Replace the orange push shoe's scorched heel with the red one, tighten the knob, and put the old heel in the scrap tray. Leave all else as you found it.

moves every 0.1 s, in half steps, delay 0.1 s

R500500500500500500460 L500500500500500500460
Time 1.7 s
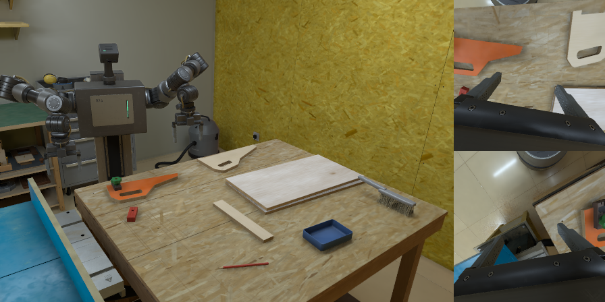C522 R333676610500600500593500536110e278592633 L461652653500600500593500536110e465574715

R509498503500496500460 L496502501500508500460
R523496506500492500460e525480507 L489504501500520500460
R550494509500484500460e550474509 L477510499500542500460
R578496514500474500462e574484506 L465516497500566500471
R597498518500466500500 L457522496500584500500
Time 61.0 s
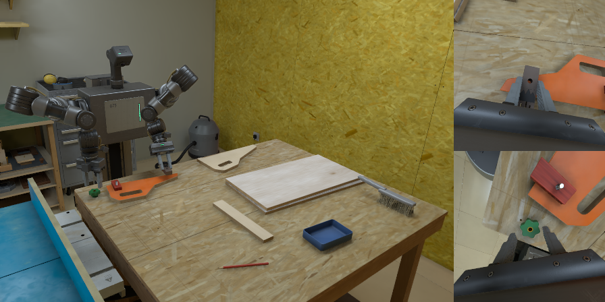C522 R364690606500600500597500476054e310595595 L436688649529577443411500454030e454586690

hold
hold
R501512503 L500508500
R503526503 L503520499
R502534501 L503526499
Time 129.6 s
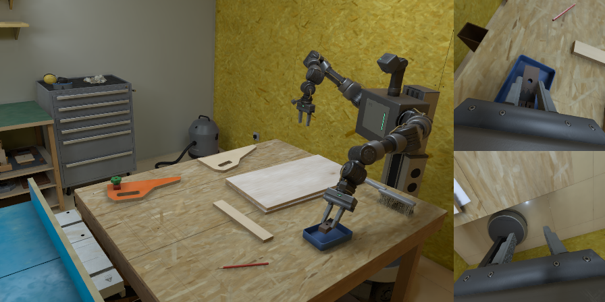C522 R622668785500600500448500586057e639581841 L599687539455577455429500571030e684622600

hold
hold
L495504496495508496500
L492512491490516492500
L494528494492512493500
L497538497
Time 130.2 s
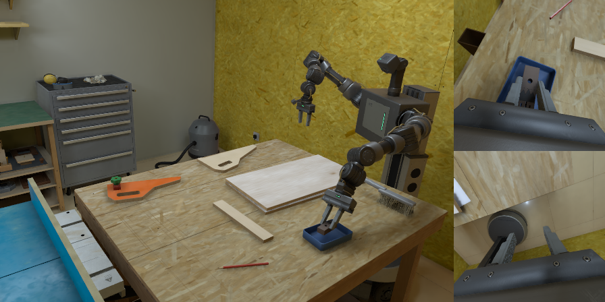C522 R622668785500600500448500586057e639581841 L598690538454577455435506576030e682624601

L500536500
L502530501
L502522501
L500514500
L500506500
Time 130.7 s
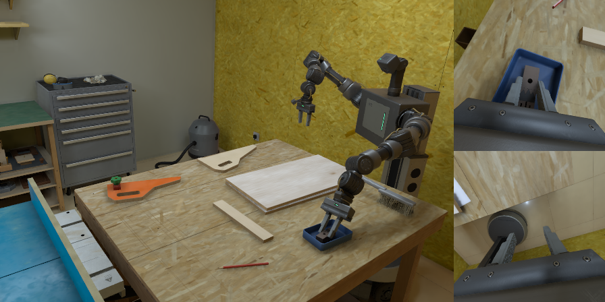C522 R622668785500600500448500586057e639581841 L598697538454576454435506576030e681628601

hold
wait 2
L500502500
L500502500501500498520
hold
hold
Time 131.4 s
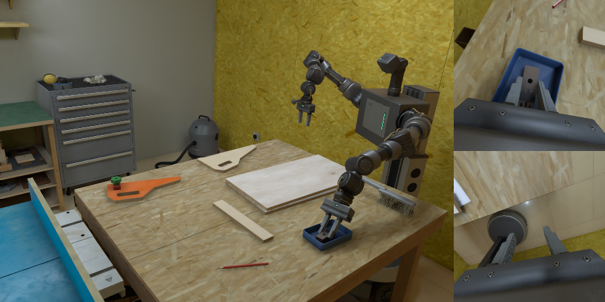C522 R622668785500600500448500586057e639581841 L598697538454576454435506576030e681629601

hold
hold
hold
L500494500
L500486500
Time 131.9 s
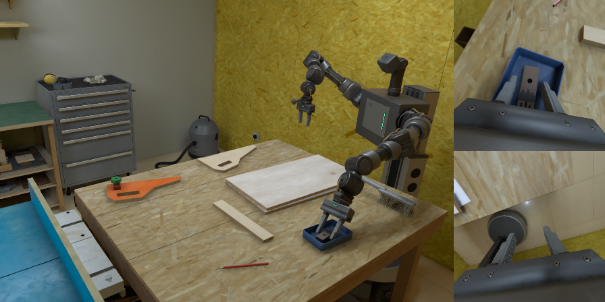C522 R622668785500600500448500586057e639581841 L598697538455577455435506576050e681629602

L500474500
L500460500
L506444506
L516430516
L528422529
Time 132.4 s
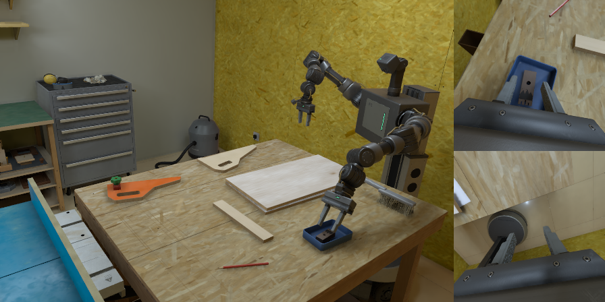C522 R622669785500600500448500586057e639581841 L599687539455577454435507576050e683623601

L545426543e574454464
L555440555
L560458559
L553474554
L537486540
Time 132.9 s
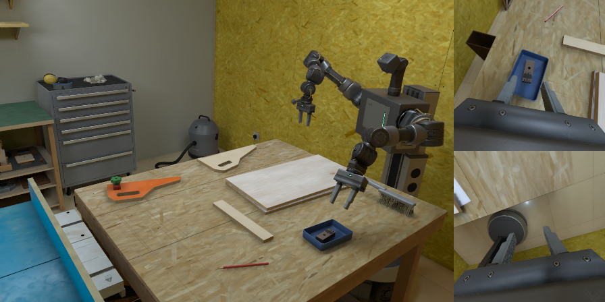C522 R622668785500600500448500586057e639581841 L613671553454576454435506576050e705612591

L520494522
L508498509
hold
hold
hold
hold
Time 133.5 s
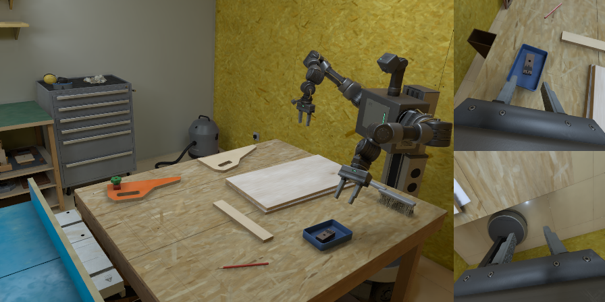C522 R622668785500600500448500586057e639581841 L615670556455577455435506576050e708611590

hold
L500502500
hold
hold
hold
hold
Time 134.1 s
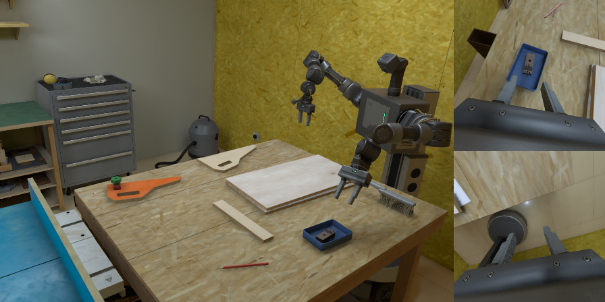C522 R622668785500600500448500586057e639581841 L615670556455577455435506576050e708612590

hold
hold
hold
hold
hold
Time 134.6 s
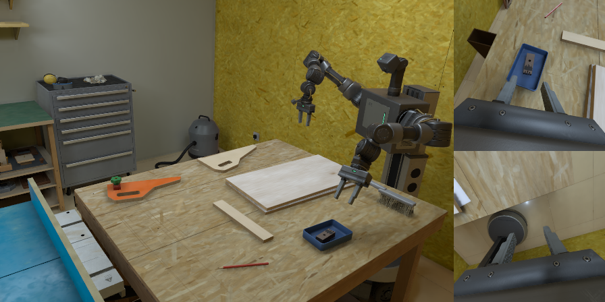C522 R622668785500600500448500586057e639581841 L615670556455577455435506576050e708612590

done
